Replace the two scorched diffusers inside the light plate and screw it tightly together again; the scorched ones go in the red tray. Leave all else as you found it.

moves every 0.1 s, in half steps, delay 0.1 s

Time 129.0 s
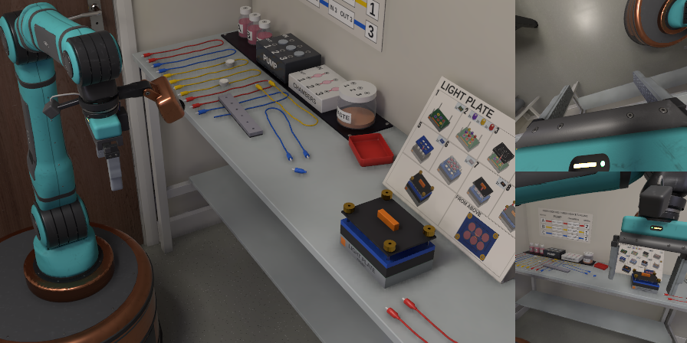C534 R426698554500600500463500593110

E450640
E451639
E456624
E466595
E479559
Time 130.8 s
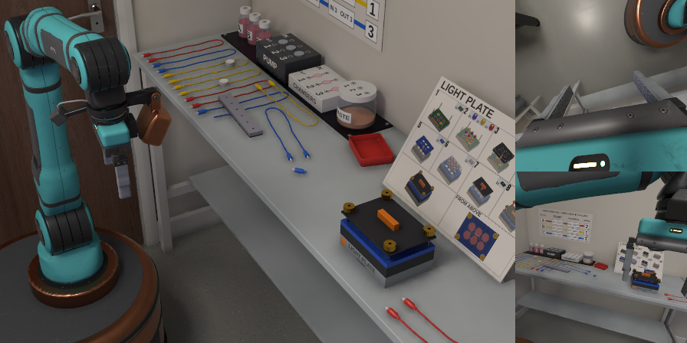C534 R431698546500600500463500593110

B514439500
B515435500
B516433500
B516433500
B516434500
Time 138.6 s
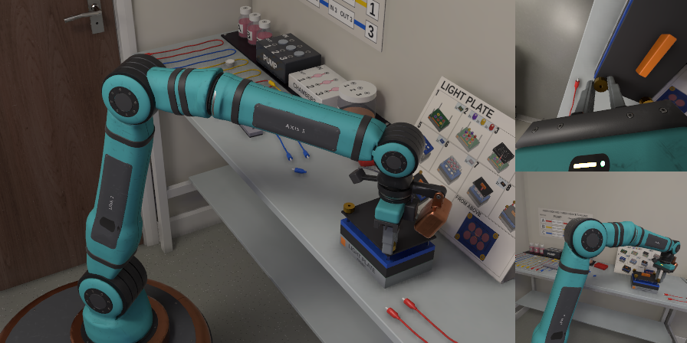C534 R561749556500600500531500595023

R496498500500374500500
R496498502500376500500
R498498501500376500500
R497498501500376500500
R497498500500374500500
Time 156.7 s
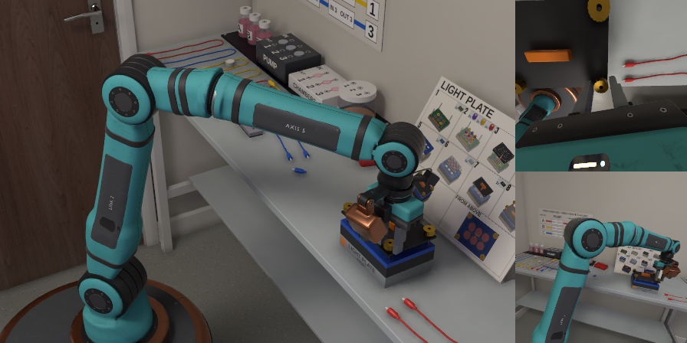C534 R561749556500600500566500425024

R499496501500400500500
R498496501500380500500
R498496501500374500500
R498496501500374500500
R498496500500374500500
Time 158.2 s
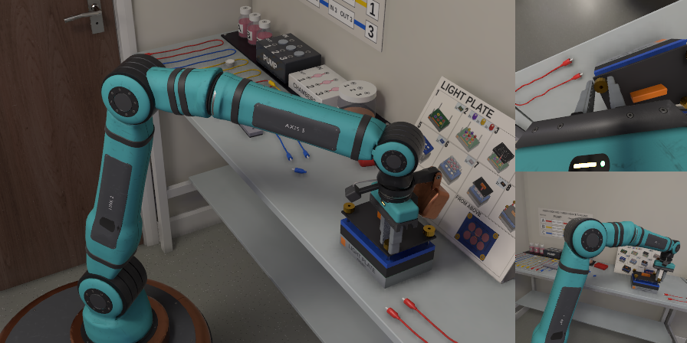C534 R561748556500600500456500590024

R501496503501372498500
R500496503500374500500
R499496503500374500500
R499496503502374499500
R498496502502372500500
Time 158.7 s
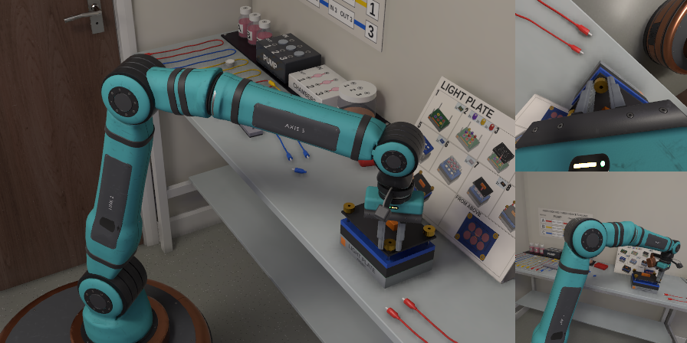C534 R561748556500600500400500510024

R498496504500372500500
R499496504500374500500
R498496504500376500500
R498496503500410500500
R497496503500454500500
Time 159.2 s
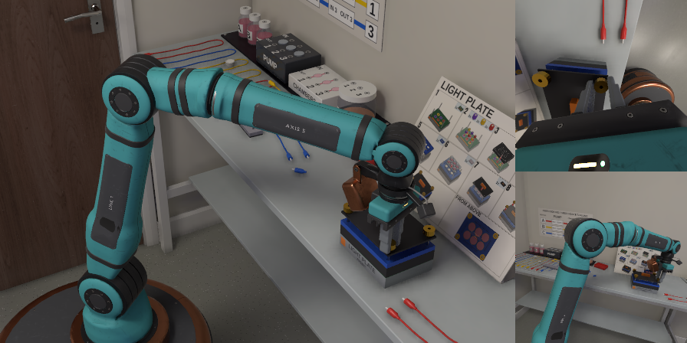C534 R561748556500600500439500421024

hold
hold
hold
R498496504500514500510
R498496504500532500500
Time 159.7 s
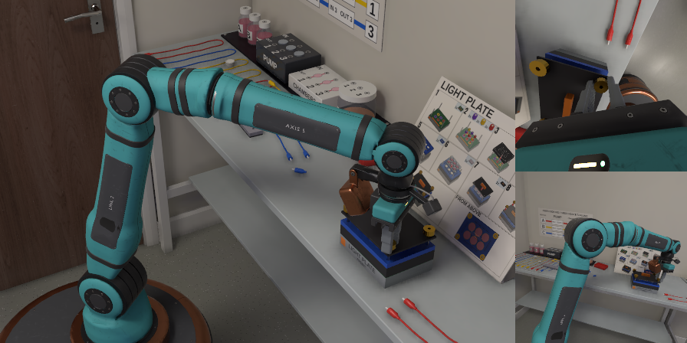C534 R561748556500600500448500415025

R498496501500568500500
R497498500500600500500
R497498500500620500500
R497498500500624500500
R497496501501624498500
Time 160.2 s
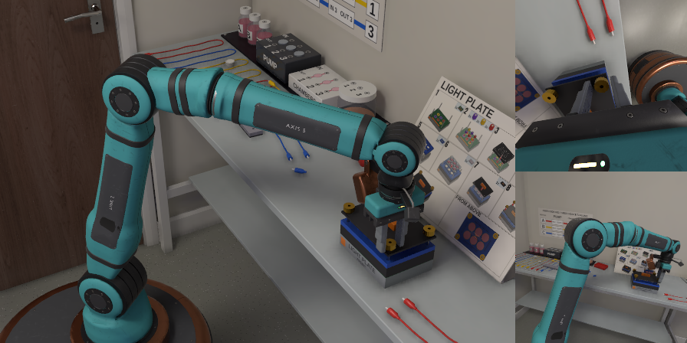C534 R561748556500600500406500466034

R498496501500626498500
R498496502500626500500
R498496500500626500500
R498498501500626500500
R497498502499626498500
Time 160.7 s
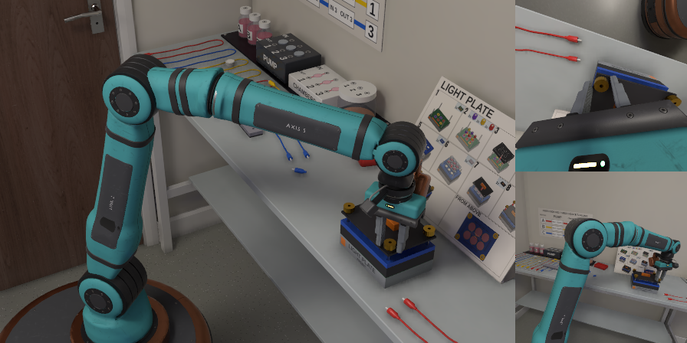C534 R562748556500600500422500562034

R497498503499624499500
R497496501498624499500
R498496499500624500500
R498496500500626500500
R498498502500626500500
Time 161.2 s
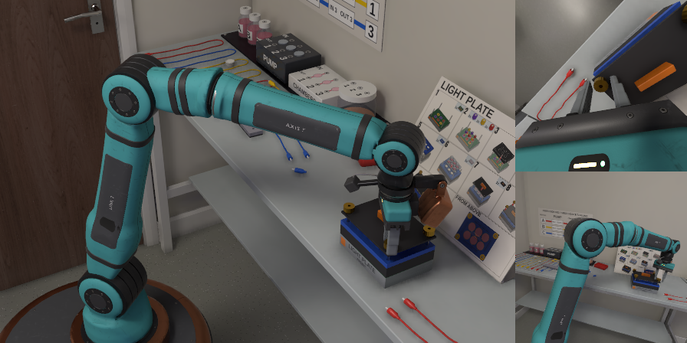C534 R562748556500600500511500599034

R497496503500626498500
R496496502499626498500
R496496501500626500500
R497498500500624500500
R499498502499624502500
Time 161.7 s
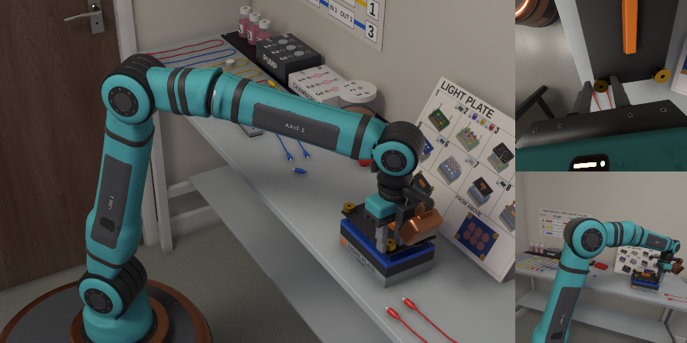C534 R561748556500600500590500543034

R497496501499626502500
R498496502500626500500
R498498500500626500500
R498498501500622500500
R498498501500588500500
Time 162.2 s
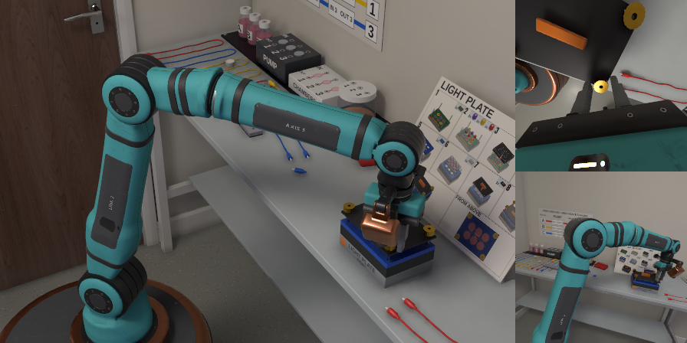C534 R561748556500600500584500446034

R497496502500544500500
R497496503500512500500
hold
R497498500
hold
hold
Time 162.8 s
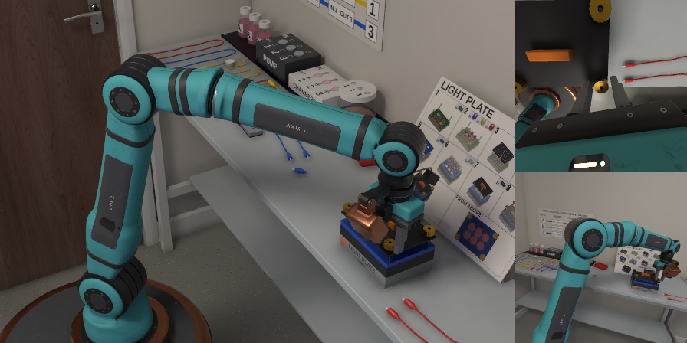C534 R561748556500600500565500424034

R499496502500486500466
R499496502500468500500
R499496501500432500500
R497498500499400499500
R498498501499380498500
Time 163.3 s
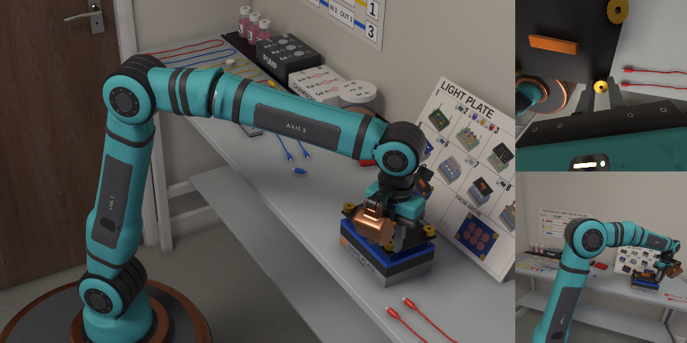C534 R561748556499600500583501445023

R498498501500376500500
R498498501500376500500
R498498500500374498500
R500498500500374498500
R500498500500374500500
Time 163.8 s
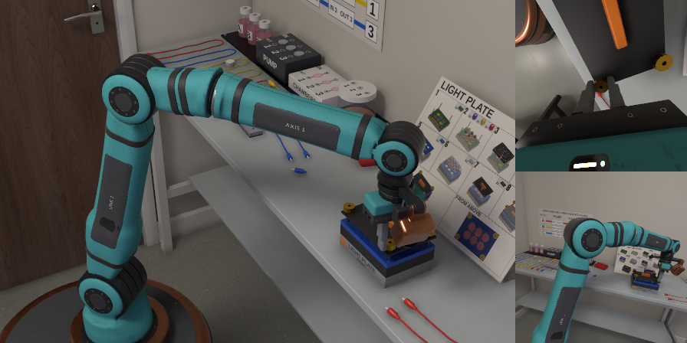C534 R561748556500600500595500531023

R500498500500374500500
R500498500501374499500
R500498500502374499500
R501498502502376499500
R500498502502376500500
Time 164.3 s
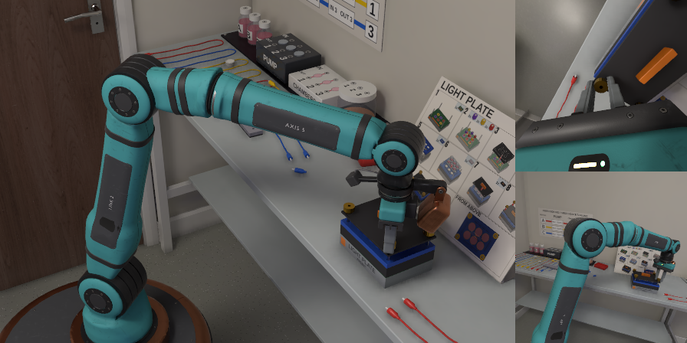C534 R561748556500600500514500599023

R500498502502374498500
R500498502502374498500
R501498503501374498500
R501498503501374498500
R500498503501374499500
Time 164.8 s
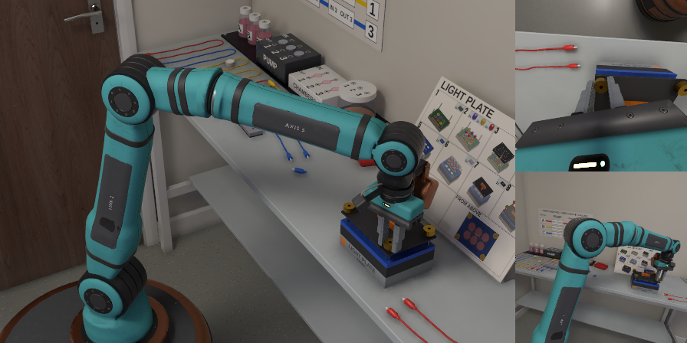C534 R561748556500600500423500564023

R499498503502374499500
R499498503500376500500
R499498504500376500500
R498498504500374500500
R497498503502374500500
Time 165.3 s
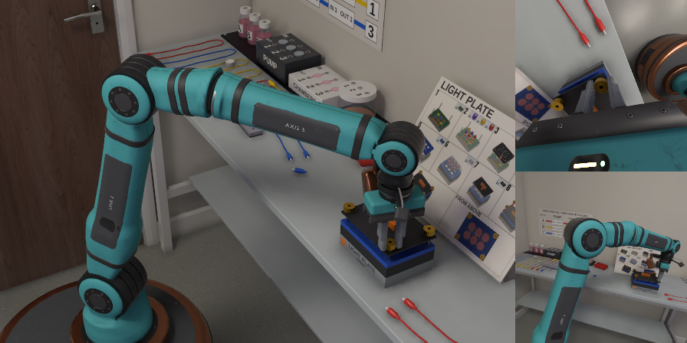C534 R561748556500600500405500469023

R498498504502378501500
R498496503500412500500
R497492503500454500500
R497490502
hold
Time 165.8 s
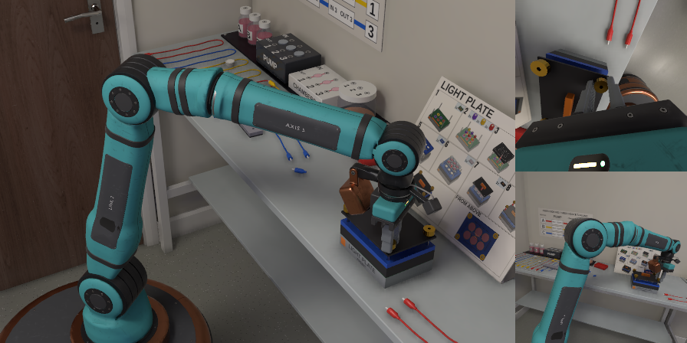C534 R561748556500600500448500415023

hold
hold
R497474502
R496452505500504500500
R492434521500524500500
R487436543500548500500
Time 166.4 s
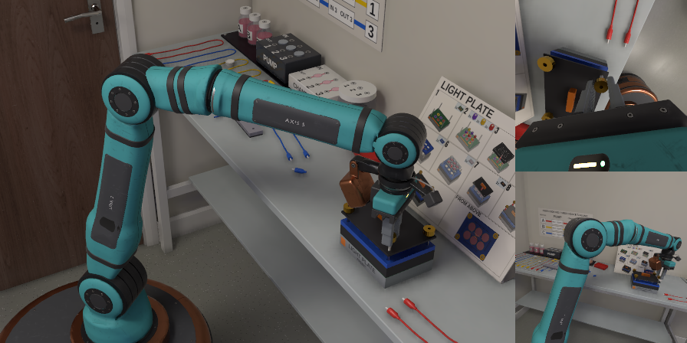C534 R561742556500600500446500416023

R478454578500568500500
R470474605500578500500
R467492621500582500500
R466500624500582500500
R466506625501582498500
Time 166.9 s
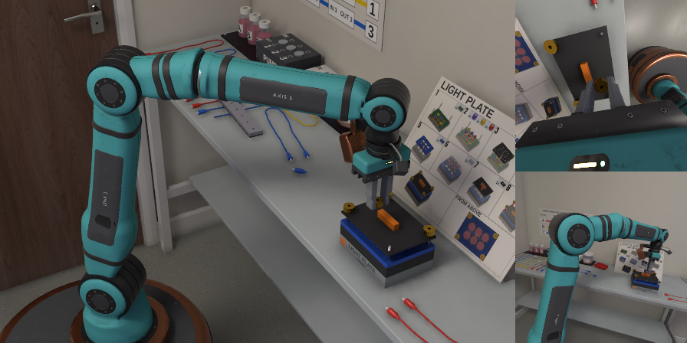C534 R556735577500600499409499458023

R465512624503580499500
R465524621502580499500
R468538617502580500500
R471560607502584500500
R472578593502586500500
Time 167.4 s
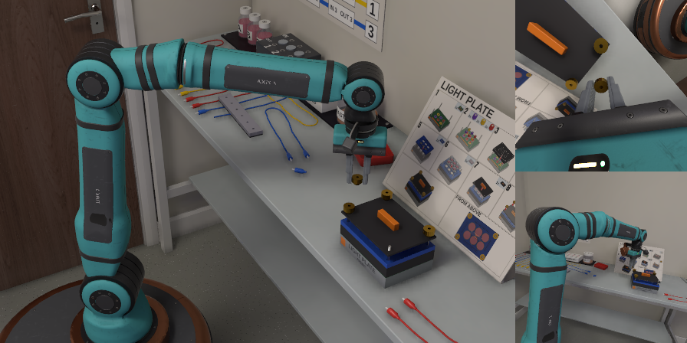C534 R549741605500600500402500522023

R478596573502588499500
R483608554502590499500
R490608533502586499500
R493596517499574498500
R496570507498548499500
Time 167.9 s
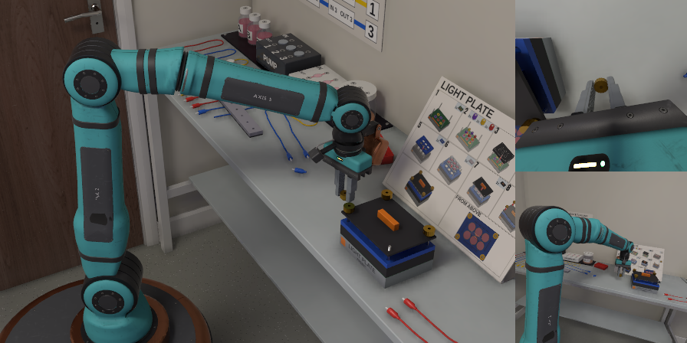C534 R545764618500600500440499580023

R498548503
R497524501
hold
hold
R497500501500500500512
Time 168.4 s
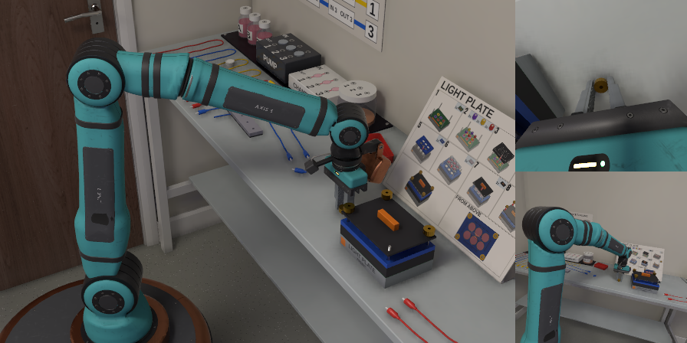C534 R545773619500600500453500588023

hold
hold
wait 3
R498474499
R498450499500504500500
R498428499500532500500
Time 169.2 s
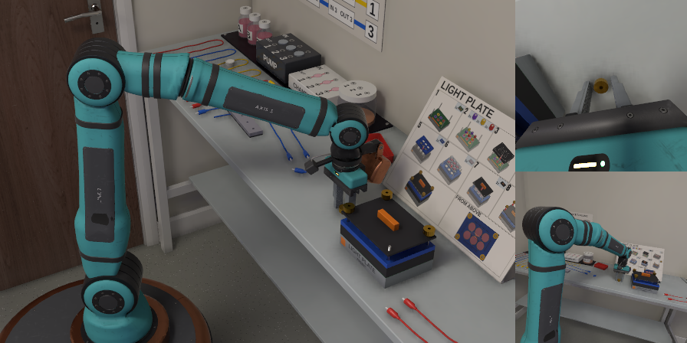C534 R545772619500600500453500588035

R502422496500566500500
R507418490500594500500
R512416483500606500500
R518418474500612500500
R525424463500614500500
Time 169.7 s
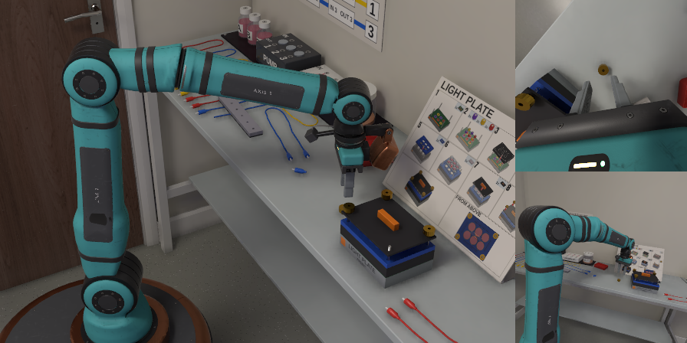C534 R546755617500600500503500600035

R533434454500614500500
R538446447500612500500
R544458440500612500500
R547470436499612501500
R548480434499614502500
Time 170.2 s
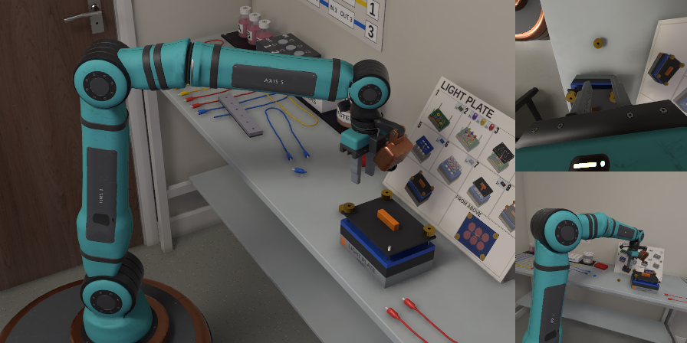C534 R554740606500600501581499559035

R550488433497614501500
R550494430498614499500
R549498431498612500500
R549500432500612500500
R551500433500612500500
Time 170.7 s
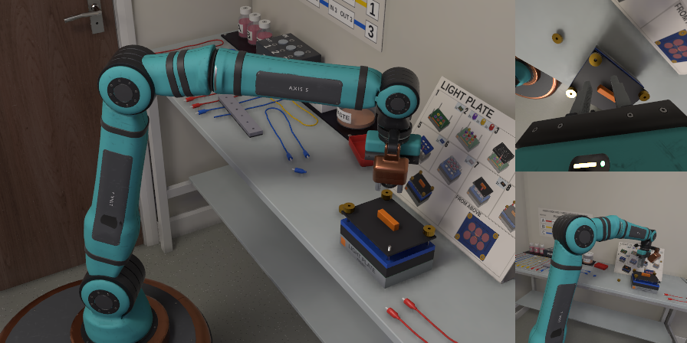C534 R566738590500600500596500471035

R550502432500612500500
R550502431497612500500
R548506432497610500500
R545512438498604499500
R531518454500582500500
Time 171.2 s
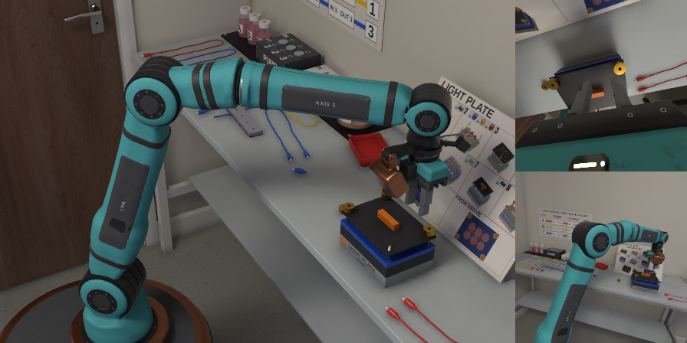C534 R579739574500600500537500407035

R520518472500558500500
R507512488500532500500
hold
hold
hold
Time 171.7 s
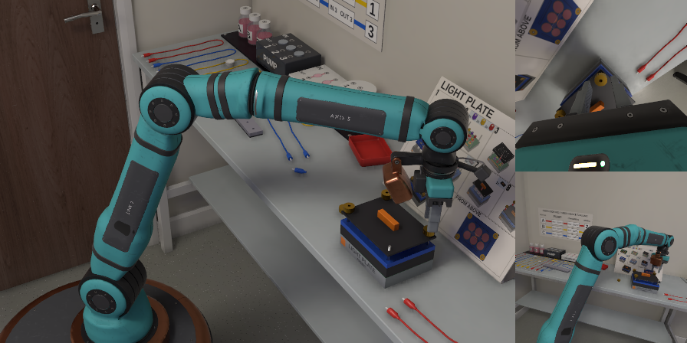C534 R584743567499600500493500400035

hold
R496508502
R496520502
R496530502
R496530500500500498500
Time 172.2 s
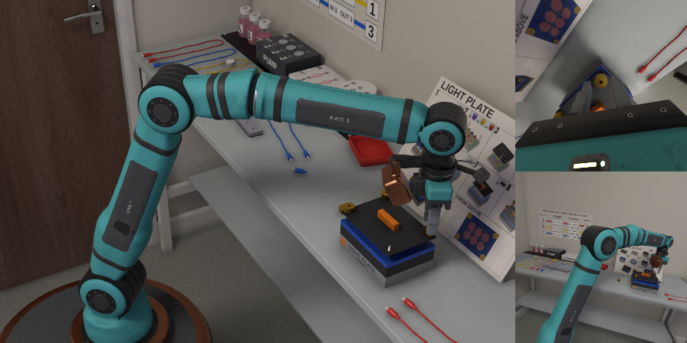C534 R583746567499600500493500400035

R498520500
hold
hold
hold
hold
R498496502500486500465
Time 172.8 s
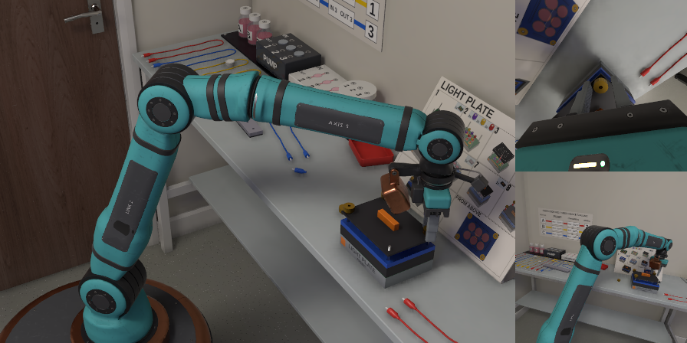C534 R583749567500600500493500400035

R498496502500468500500
R496496500500432500500
R496496500500400500500
R496496499500380500500
R497496501500376500500
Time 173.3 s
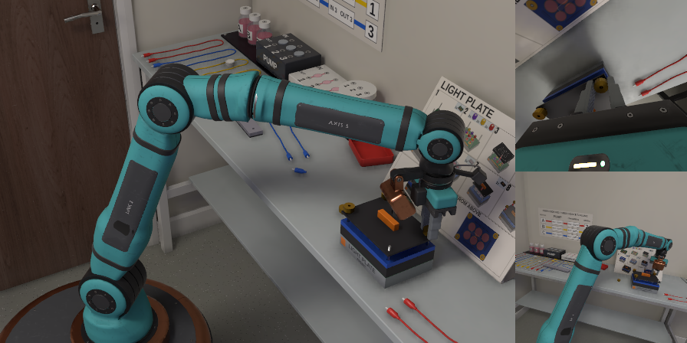C534 R584749568500600500530500405024

R497496501500376500500
R497496500500374500500
R497496500500374500500
R497496499500374500500
R498496500500376500500
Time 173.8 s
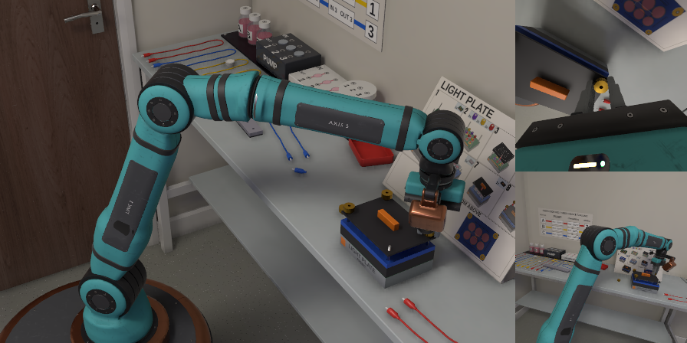C534 R583749568500600500597500475024

R498496500500376500500
R498496500500376500500
R498496499500374500500
R498496499500374500500
R500496500500376500500
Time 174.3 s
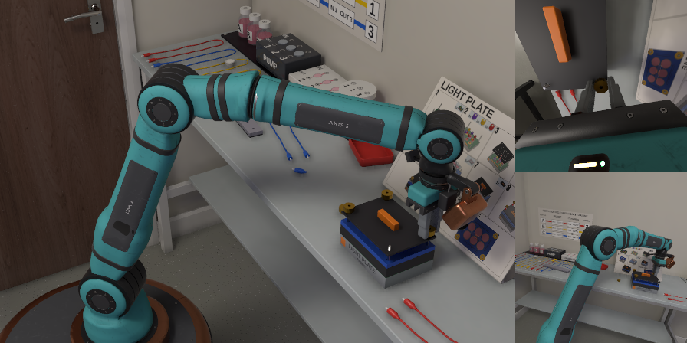C534 R583749568500600500573500569024

R500496500500376500500
R500496500500376500500
R500496500502374498500
R500496500502374498500
R500496500500374498500
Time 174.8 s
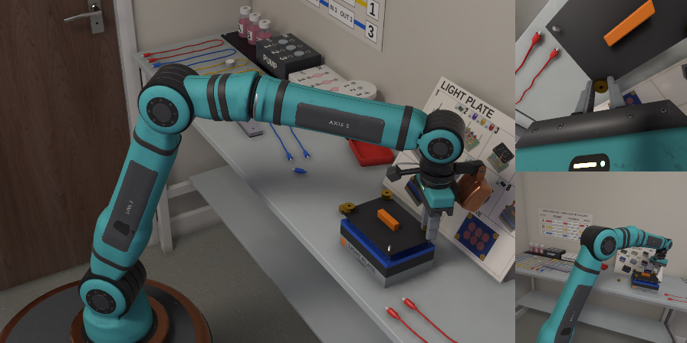C534 R583749567499600500481500598024

R499496502500376500500
R499496502500376500500
R499496501500376500500
R498496501500374500500
R498496501500374500500
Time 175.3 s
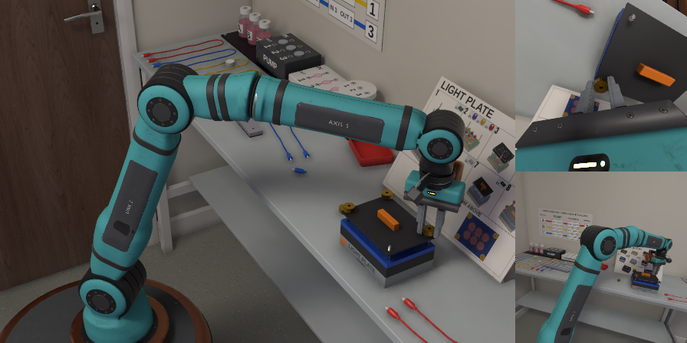C534 R583749567500600500407500536024

R498496502500374500500
R498496502500376500500
R498496501500376500500
R497496501500376500500
R497496500500396500500
